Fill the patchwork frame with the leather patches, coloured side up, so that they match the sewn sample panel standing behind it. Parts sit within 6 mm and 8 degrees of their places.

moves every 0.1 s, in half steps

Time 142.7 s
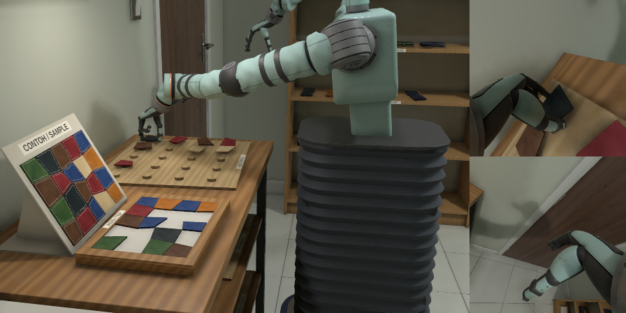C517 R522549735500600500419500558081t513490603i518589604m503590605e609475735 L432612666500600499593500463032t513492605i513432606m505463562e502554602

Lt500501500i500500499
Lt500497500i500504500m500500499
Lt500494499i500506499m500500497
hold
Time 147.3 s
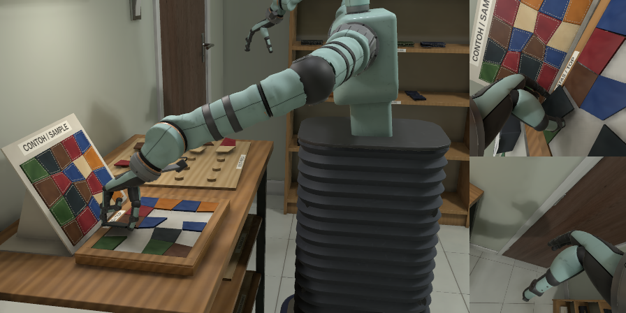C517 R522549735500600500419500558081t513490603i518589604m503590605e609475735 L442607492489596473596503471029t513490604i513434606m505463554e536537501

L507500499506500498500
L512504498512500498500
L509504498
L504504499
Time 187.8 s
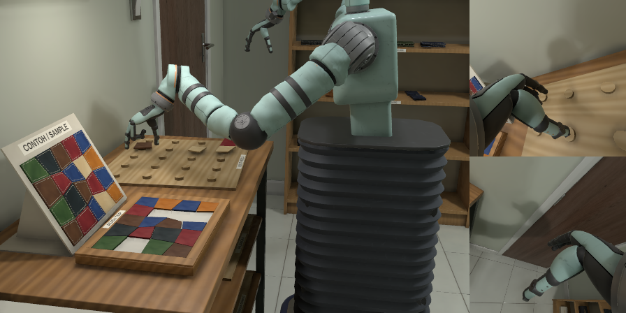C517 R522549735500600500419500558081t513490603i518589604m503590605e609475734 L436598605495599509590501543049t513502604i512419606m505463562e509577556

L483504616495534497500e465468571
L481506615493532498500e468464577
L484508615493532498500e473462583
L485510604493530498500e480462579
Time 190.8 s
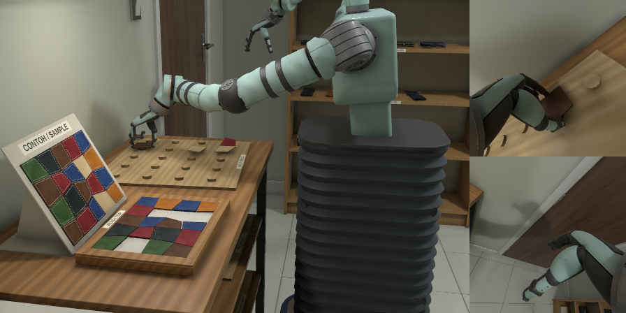C517 R522549735500600500419500558081t513490603i518589604m503590605e609475734 L430612647500600500600500507030t513489605i513429606m505463560e502563591

Lm500500497
hold
Lt500494499m500500497
L502488496
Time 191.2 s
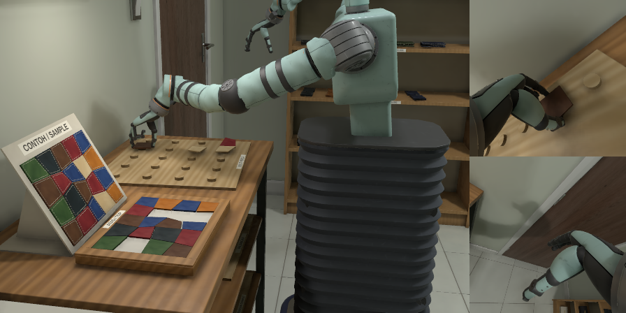C517 R522549735500600500419500558081t513490603i518589604m503590605e609475734 L430612647500600500600500507030t513488605i513429606m505463557e502563591

L502474496m500500497
L504464476498500501500
L509460443496502501500
L514464410496504501500e495522410
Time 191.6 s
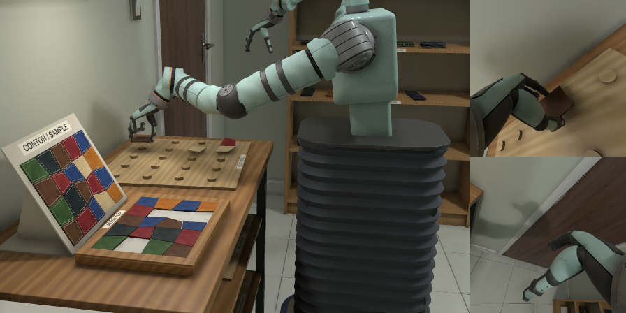C517 R522549735500600500419500558081t513490603i518589604m503590605e609475734 L431604639499600498600501506030t513488604i513429606m505463554e501565584

L515472391493506501500e501522398
L516478382493506501500e511520397
L516482379493506501500e516514398
L518484381493506501500e520506400
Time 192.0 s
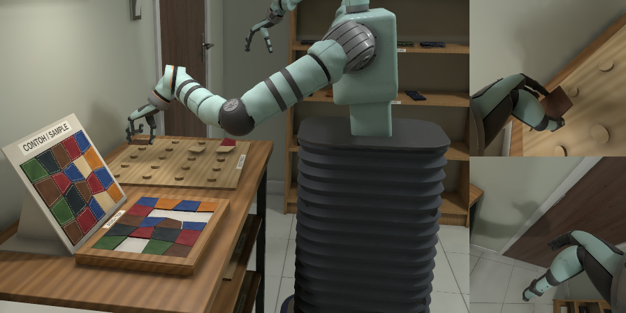C517 R522549735500600500419500558081t513490603i518589604m503590605e609475734 L434600613498600494600503501030t513488604i513429606m505463554e503569560

L518488381493504501500e526502403
L516490379491504502500e530496405
L515492378490506501500
L516494379492506499500
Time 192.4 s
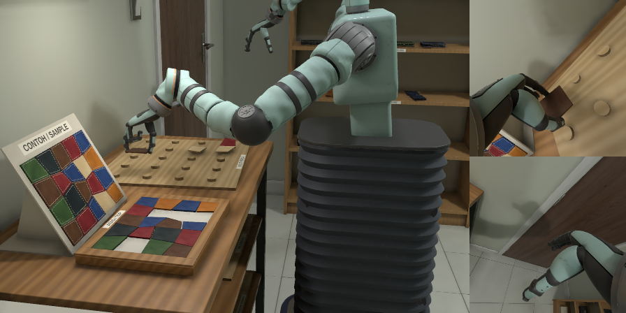C517 R522549735500600500419500558081t513490603i518589604m503590605e609475734 L437598586496599487600504496030t513488604i513429606m505463554e510569538

L516494382493504501500
L516494382493504504500
L516496382493506504500
L516496382493506501500
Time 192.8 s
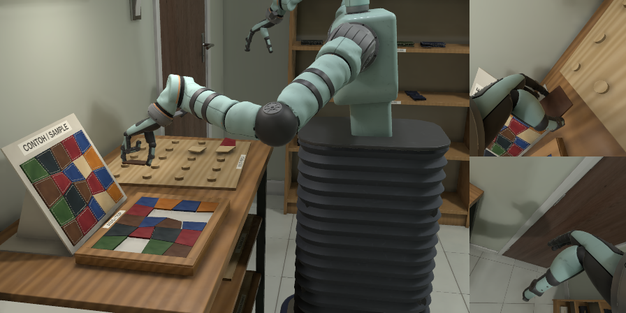C517 R522549735500600500419500558081t513490603i518589604m503590605e609475734 L441598560493598483600506492030t513488604i513429606m505463554e522564519

L516498382493504501500
L516498382493504504500
L517498384493506504500
L517500384491506502500
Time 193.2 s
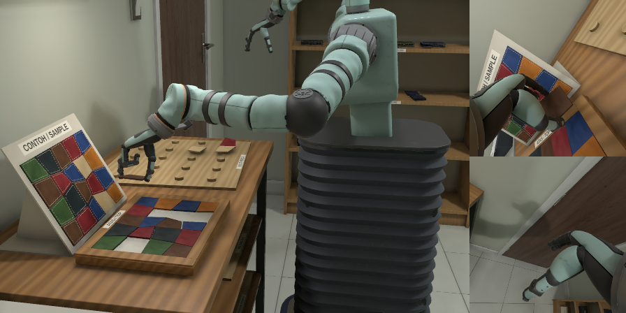C517 R522549735500600500419500558081t513490603i518589604m503590605e609475734 L444598533490597478599507487030t513488604i513429606m505463554e535554506

L516502385491504502500
L516502385493504504500
L517504384493506504500
L517506384493506504500
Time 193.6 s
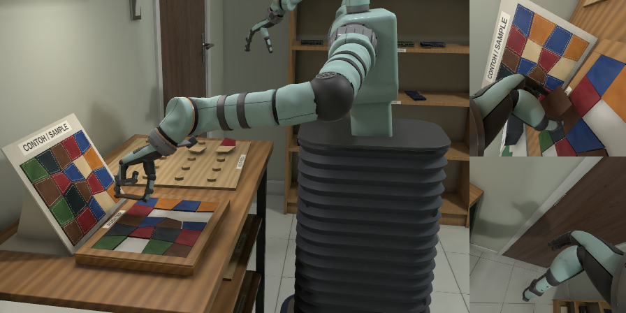C517 R522549735500600500419500558081t513490603i518589604m503590605e609475735 L447600507487595473598508482030t513488604i513429606m505463554e545545499

L516508385493504504500
L515510393493504504500
L514512408493504504500
L511512429494504502500
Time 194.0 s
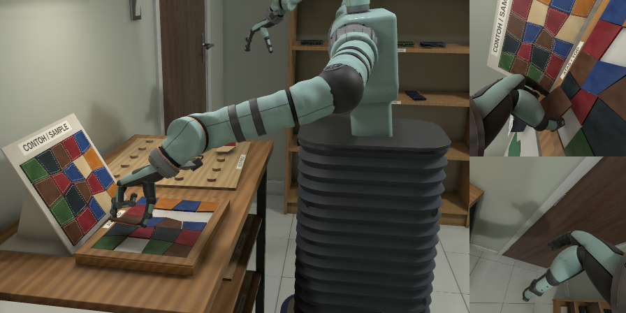C517 R522549735500600500419500558081t513490603i518589604m503590605e609475735 L450603484484594469597510479030t513488604i513429606m505463554e549541497

L508514454
L507512474
L504508489498500501500
L503502497
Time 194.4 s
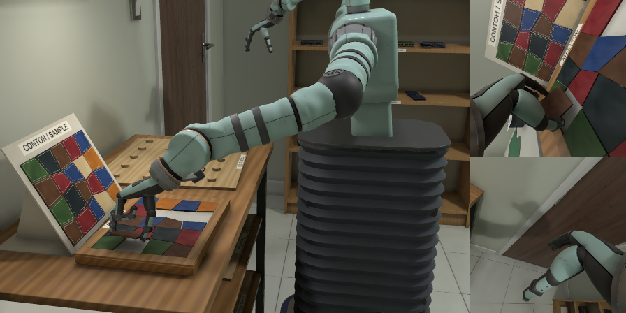C517 R522549735500600500419500558081t513490603i518589604m503590605e609475735 L451606479483593468597511478030t513488604i513429606m505463554e549544497

L503498500t502494500i500507500
hold
hold
hold
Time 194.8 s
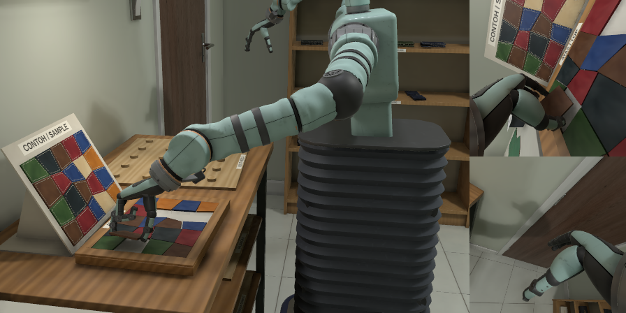C517 R522549735500600500419500558081t513490603i518589604m503590605e609475735 L451606479483593468597511478030t514489605i513429606m505463554e549544497

L501496502t499493499
L504498502
L513500503502502499500
L513502503503502497500
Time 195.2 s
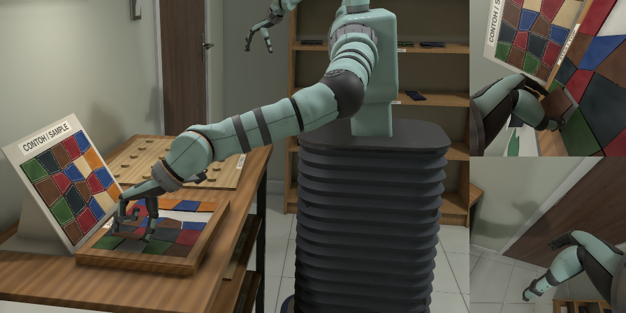C517 R522549735500600500419500558081t513490603i518589604m503590605e609475735 L452607479483594469597510477030t513488604i513429606m505463554e550544497

L507504502
L504504502
L507500502
L504498502499500496500
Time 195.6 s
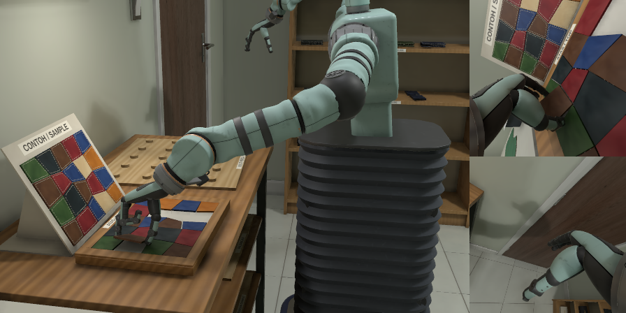C517 R522549735500600500419500558081t513490603i518589604m503590605e609475735 L453608479484594470597509477030t513488604i513429606m505463554e550544497

L500500503496500485500
L498500504496500483500
hold
L501496504
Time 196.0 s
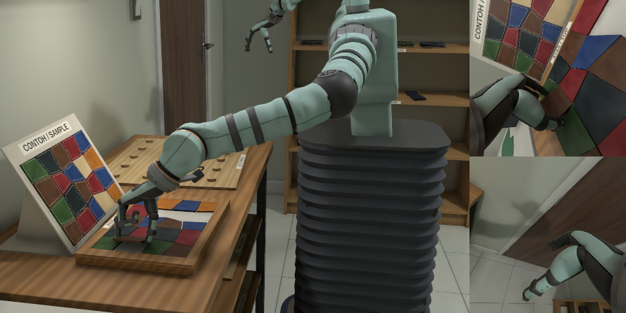C517 R522549735500600500419500558081t513490603i518589604m503590605e609475735 L453609480492594468597500477030t513488604i513429606m505463554e547544498

hold
hold
L503494500
hold
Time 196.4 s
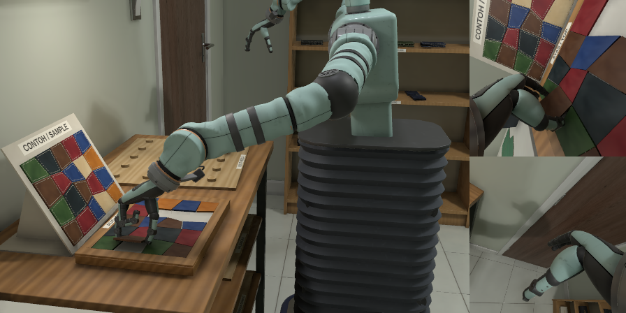C517 R522549735500600500419500558081t513490603i518589604m503590605e609475734 L453608480492594468597500477030t513488604i513429606m505463554e547544498

Lt500497500i500503500
Lt501500500i500501500
Lt500501500i500499500
Lt500502500i500498500
Lt500502500i500498500
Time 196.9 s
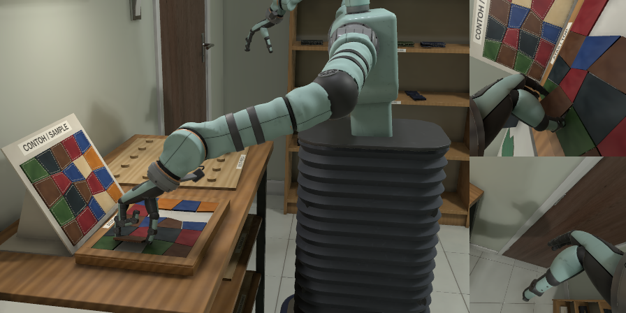C517 R522549735500600500419500558081t513490603i518589604m503590605e609475735 L453608480492594468597500477032t513490604i513428606m505463554e547544498

Lt500503500i500497500
Lt500507500i500496500m500500503
Li500497500m500500505
Li500499500m500500505
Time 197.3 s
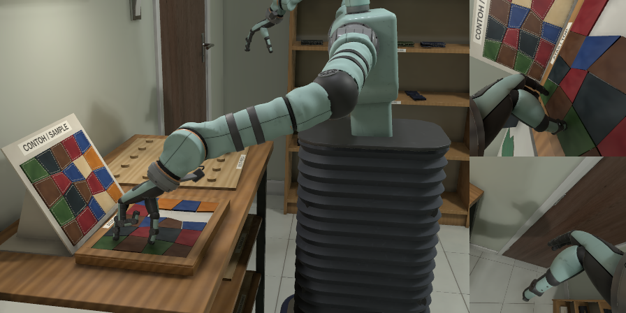C517 R522549735500600500419500558081t513490603i518589604m503590605e609475735 L453608480492594468597500477039t513495605i513424606m505463557e547544498

Lm500500505
hold
hold
Lt499500500m500500501
hold
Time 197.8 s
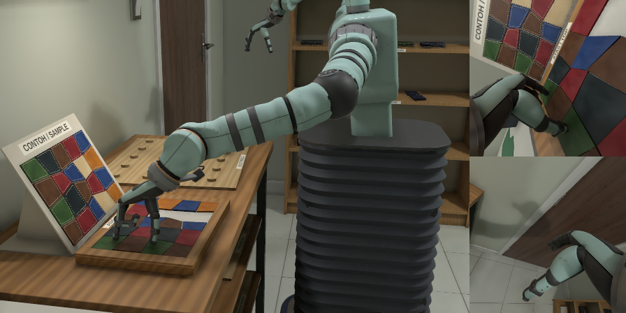C517 R522549735500600500419500558081t513490603i518589604m503590605e609475735 L453608480492594468597500477041t513498604i513424606m505463562e547544498

L503496503
L502496506
L503496503
hold
hold
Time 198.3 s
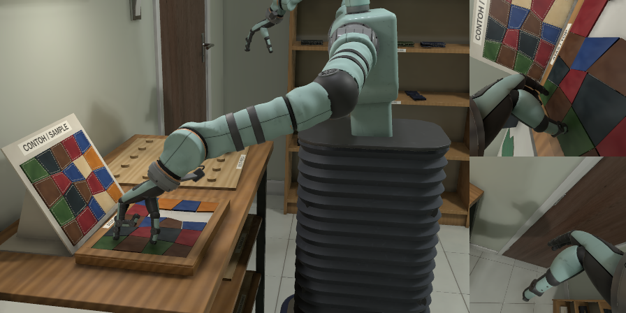C517 R522549735500600500419500558081t513490603i518589604m503590605e609475735 L453608480492594468597500477041t512498604i513424606m505463562e547544498

L504484507500502500500
L507470518500508500500
L514468548500522500500
L523470577499538498500
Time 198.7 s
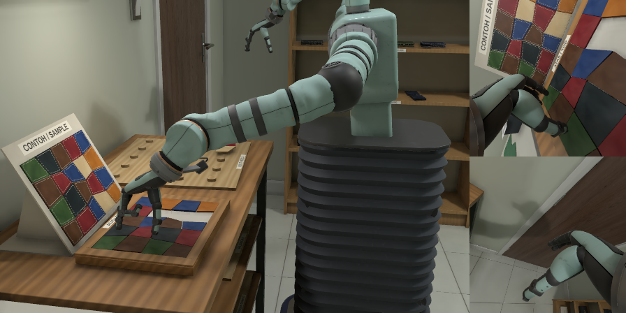C517 R522549735500600500419500558081t513490603i518589604m503590605e609475734 L454604485490594468595500469041t512498604i513424606m505463562e549539497

L528474599500550500500
L531480612502556499500
L533484614502558499500
L533486614502560499500
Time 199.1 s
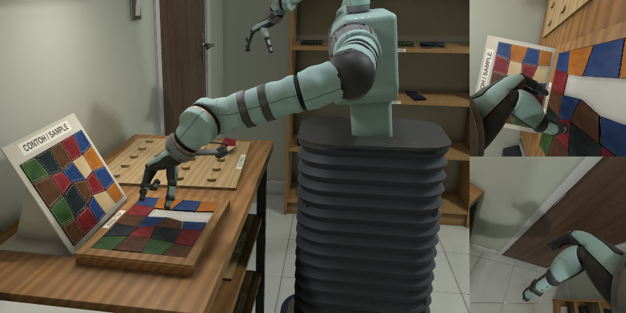C517 R522549735500600500419500558081t513490603i518589604m503590605e609475735 L460600509478594474575499434041t512498604i513424606m505463562e554534495

L532488616502560499500
L532490616502560499500
L532492616502560499500
L532492616502560499500
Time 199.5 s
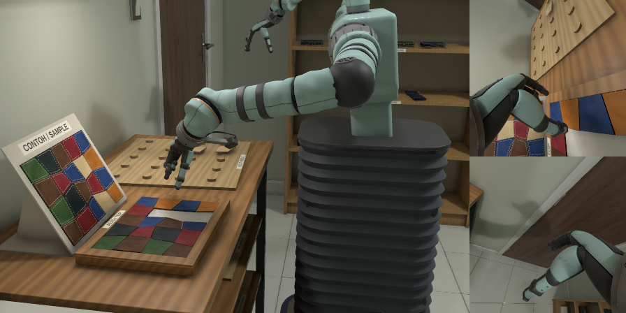C517 R522549735500600500419500558081t513490603i518589604m503590605e608475735 L466598535470594486539498408041t512498604i513424606m505463562e553539496

L531492615502560499500
L531494615502560499500
L529494616502560499500
L529494616502560499500
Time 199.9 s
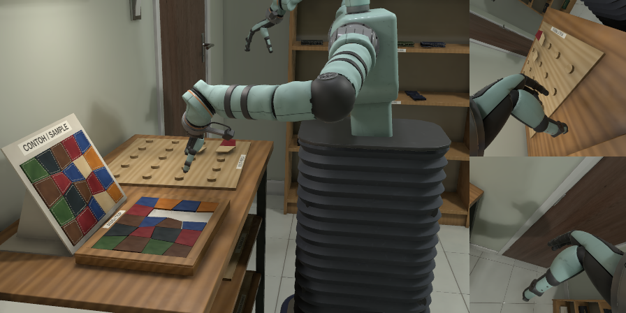C517 R522549735500600500419500558081t513490603i518589604m503590605e609475734 L473598560468595500494498400041t512498604i513424606m505463562e544547500

L531496618502560499500
L529498616502558499500
L531496615500558500500
L531496615500560500500
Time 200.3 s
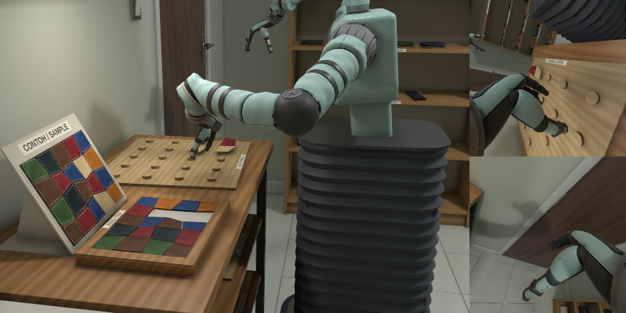C517 R522549735500600500419500558081t513490603i518589604m503590605e609475734 L479598587471595514451498413041t512498604i513424606m505463562e529556510

L528498615499558498500
L527500613499558498500
L530500613500558500500
L530500613501558502500
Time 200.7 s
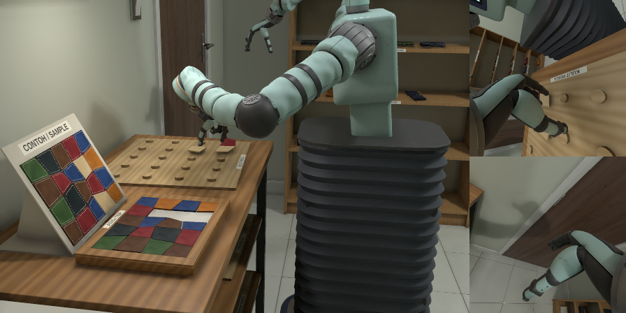C517 R522549735500600500419500558081t513490603i518589604m503590605e609475734 L485598613481595524417498444041t512498604i513424606m505463562e511562531

L528502612500558500500
L528504612500556500500
L530506613500556500500
L527508610500556500500
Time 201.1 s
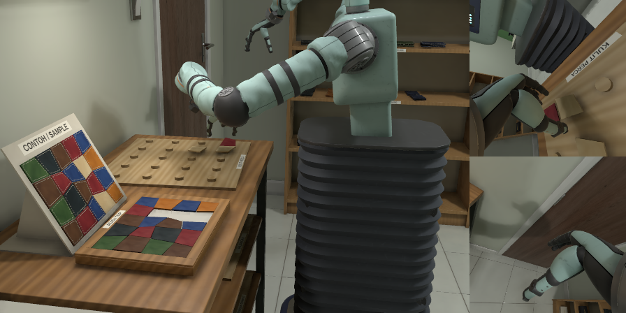C517 R522549735500600500419500558081t513490603i518589604m503590605e609475734 L492600639494595529401498486041t512498604i513424606m505463562e499562559

L524510594501548502500
L520512574501538502500
L514512548501524502500
L507510528501514502500
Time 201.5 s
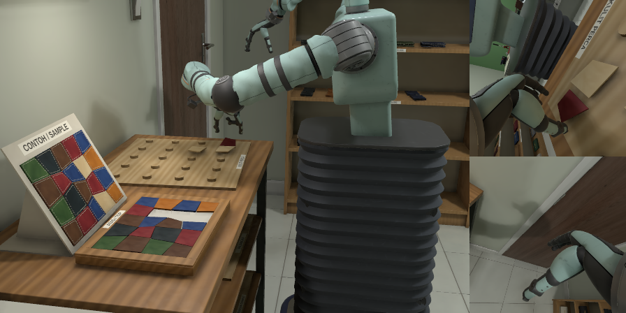C517 R522549736500600500419500558081t513490603i518589604m503590605e609475734 L496603656503595530401498516041t512498604i513424606m505463562e498560583

L505506512501508502500
L503504503
hold
L502498499
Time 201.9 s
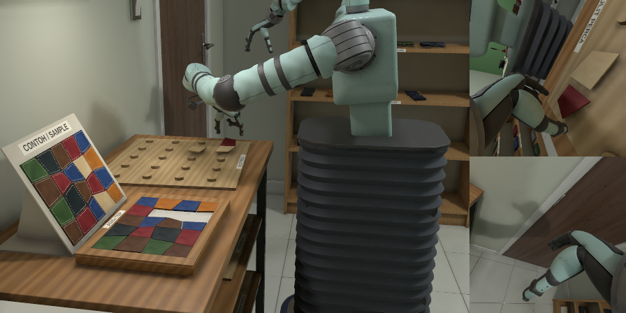C517 R522549735500600500419500558081t513490603i518589604m503590605e609475734 L497605659504595530402498520041t512498604i513424606m505463562e499560586

hold
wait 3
L502498496
L501498494
hold
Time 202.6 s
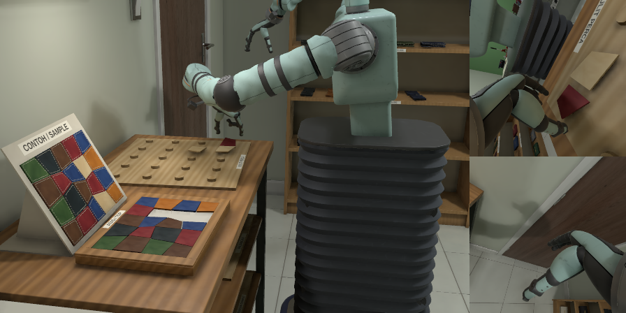C517 R522549735500600500419500558081t513490603i518589604m503590605e609475734 L496605658504595530402497519041t512498604i513424606m505463562e499560585

hold
hold
L501512492t500495500i500503500
L500524484500498500500
L500524484
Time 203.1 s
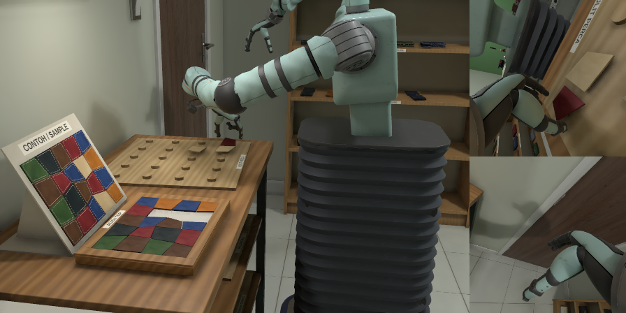C517 R522549735500600500419500558081t513490603i518589604m503590605e609475734 L496608657503595530402498519037t512495604i513426606m505463562e500562584

L500520487t500496500i500503500
L501512494
Lt500497500i500503500
L502500499t500496500i500503500
